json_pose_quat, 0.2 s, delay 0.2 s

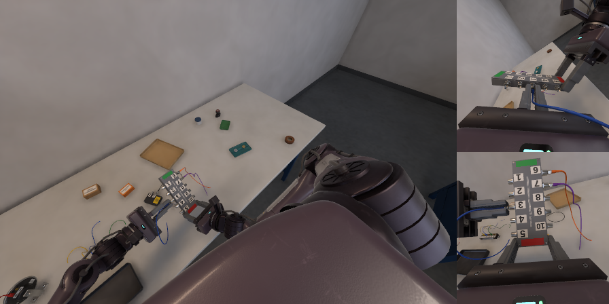R 400 -83 175, 82 36 -43, 30 -93 -21, 60. L 446 -17 234, 29 -93 -20, -77 -10 -63, 7. Camera 116 -46 846, 50 -38 -78, -60 -80 0
{"right": {"position": [0.400, -0.083, 0.175], "rotation": [0.170, -0.843, -0.076, -0.504], "gripper": 0.060}, "left": {"position": [0.446, -0.017, 0.234], "rotation": [0.175, 0.428, -0.647, 0.606], "gripper": 0.007}}

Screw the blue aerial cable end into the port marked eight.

{"right": {"position": [0.400, -0.083, 0.176], "rotation": [0.169, -0.842, -0.077, -0.507], "gripper": 0.050}, "left": {"rotation": [0.157, 0.410, -0.657, 0.613], "gripper": 0.022}}
